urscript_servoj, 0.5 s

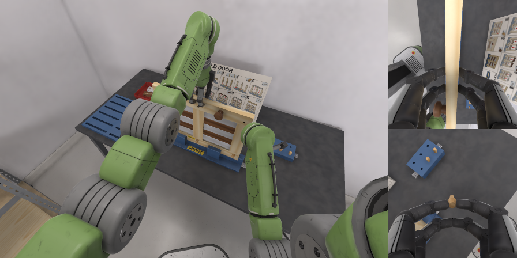R joints 8 -31 56 91 106 136 -71, 407 -341 866, 8 -39 -92, -100 -8 -5, 8, tips 18 -12 130, 18 12 131, -18 5 130, -18 -5 130. L joints -30 63 27 19 125 142 -60, 617 -113 1055, 0 0 -100, 82 -57 0, 15, tips 18 15 145, 18 -16 146, -18 -16 146, -18 15 146. Torso joints 689. Base. Head -9 52. Camera 108 -13 1529, 61 -9 -78, -15 -99 0
servoj([0.1406, -0.5370, 0.9738, 1.5969, 1.8489, 2.3660, -1.2478]) # right
rq_move(239) # right
set_thumb([0.018, -0.012, 0.130]) # right
set_index([0.018, 0.012, 0.131]) # right
set_middle([-0.018, 0.005, 0.130]) # right
set_ring([-0.018, -0.005, 0.130]) # right
servoj([-0.5241, 1.1065, 0.4780, 0.3348, 2.1802, 2.4739, -1.0486]) # left
rq_move(225) # left
set_thumb([0.018, 0.015, 0.145]) # left
set_index([0.018, -0.016, 0.146]) # left
set_middle([-0.018, -0.016, 0.146]) # left
set_ring([-0.018, 0.015, 0.146]) # left
set_torso([0.689])
set_base([0.000, 0.000, 0.0000])
set_head([-0.1497, 0.8999])

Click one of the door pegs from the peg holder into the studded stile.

servoj([-0.4277, -0.5742, 1.1220, 1.4197, 1.3074, 2.5825, -1.0980]) # right
rq_move(255) # right
set_thumb([0.018, 0.008, 0.116]) # right
set_index([0.017, -0.018, 0.107]) # right
set_middle([-0.018, -0.023, 0.106]) # right
set_ring([-0.018, 0.023, 0.106]) # right
servoj([-0.5238, 1.1041, 0.4794, 0.3375, 2.1814, 2.4731, -1.0478]) # left
rq_move(254) # left
set_thumb([0.018, -0.015, 0.128]) # left
set_index([0.018, 0.029, 0.114]) # left
set_middle([-0.018, 0.029, 0.115]) # left
set_ring([-0.018, -0.028, 0.117]) # left
set_base([0.000, 0.000, 0.0002])
